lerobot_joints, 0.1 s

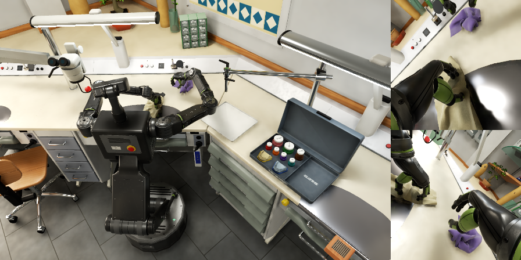R joints 83 51 -73 78 120 -55 -45, 590 -197 121, 17 30 -94, 45 82 35, 28, tips 15 25 124, 24 68 125, 6 68 125, -10 40 66, -21 39 60. L joints 95 9 -101 97 56 -78 91, 495 -62 16, 0 0 -100, -100 7 0, 47, tips 15 -16 124, 24 -78 125, 7 -78 125, -10 -40 65, -21 -40 58. Torso joints 357. Base. Camera -938 -536 1235, 69 10 -71, 8 -99 -6
{"right_j1.pos": 83.0, "right_j2.pos": 51.2, "right_j3.pos": -73.0, "right_j4.pos": 78.0, "right_j5.pos": 120.1, "right_j6.pos": -55.0, "right_j7.pos": -44.9, "right_grip.pos": 29, "right_thumb_x.pos": 15.1, "right_thumb_y.pos": 25.4, "right_thumb_z.pos": 124.2, "right_index_x.pos": 23.6, "right_index_y.pos": 68.1, "right_index_z.pos": 125.2, "right_middle_x.pos": 6.0, "right_middle_y.pos": 68.0, "right_middle_z.pos": 125.4, "right_ring_x.pos": -9.9, "right_ring_y.pos": 40.0, "right_ring_z.pos": 66.1, "right_little_x.pos": -21.1, "right_little_y.pos": 39.2, "right_little_z.pos": 59.6, "left_j1.pos": 95.2, "left_j2.pos": 8.8, "left_j3.pos": -101.0, "left_j4.pos": 97.0, "left_j5.pos": 55.8, "left_j6.pos": -77.6, "left_j7.pos": 91.3, "left_grip.pos": 49, "left_thumb_x.pos": 14.7, "left_thumb_y.pos": -16.4, "left_thumb_z.pos": 124.0, "left_index_x.pos": 24.0, "left_index_y.pos": -78.4, "left_index_z.pos": 125.0, "left_middle_x.pos": 6.5, "left_middle_y.pos": -78.4, "left_middle_z.pos": 125.2, "left_ring_x.pos": -9.7, "left_ring_y.pos": -40.3, "left_ring_z.pos": 64.6, "left_little_x.pos": -21.4, "left_little_y.pos": -39.7, "left_little_z.pos": 58.0, "t1.pos": 356.7, "forward.pos": 0.0, "left.pos": 0.0, "turn_left.pos": 0.0}

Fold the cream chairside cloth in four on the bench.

{"right_j1.pos": 83.0, "right_j2.pos": 51.2, "right_j3.pos": -73.0, "right_j4.pos": 78.0, "right_j5.pos": 120.1, "right_j6.pos": -55.0, "right_j7.pos": -44.9, "right_grip.pos": 29, "right_thumb_x.pos": 15.0, "right_thumb_y.pos": 25.6, "right_thumb_z.pos": 124.2, "right_index_x.pos": 23.7, "right_index_y.pos": 68.3, "right_index_z.pos": 125.3, "right_middle_x.pos": 6.4, "right_middle_y.pos": 68.0, "right_middle_z.pos": 125.7, "right_ring_x.pos": -9.9, "right_ring_y.pos": 40.0, "right_ring_z.pos": 66.1, "right_little_x.pos": -21.2, "right_little_y.pos": 39.2, "right_little_z.pos": 59.5, "left_j1.pos": 95.2, "left_j2.pos": 8.8, "left_j3.pos": -101.0, "left_j4.pos": 97.0, "left_j5.pos": 55.8, "left_j6.pos": -77.6, "left_j7.pos": 91.4, "left_grip.pos": 53, "left_thumb_x.pos": 14.8, "left_thumb_y.pos": -14.4, "left_thumb_z.pos": 123.9, "left_index_x.pos": 24.0, "left_index_y.pos": -79.0, "left_index_z.pos": 125.0, "left_middle_x.pos": 6.5, "left_middle_y.pos": -78.9, "left_middle_z.pos": 125.2, "left_ring_x.pos": -9.8, "left_ring_y.pos": -40.1, "left_ring_z.pos": 66.4, "left_little_x.pos": -21.2, "left_little_y.pos": -39.8, "left_little_z.pos": 58.4, "t1.pos": 356.6, "forward.pos": -0.2, "left.pos": 0.0, "turn_left.pos": 0.0}
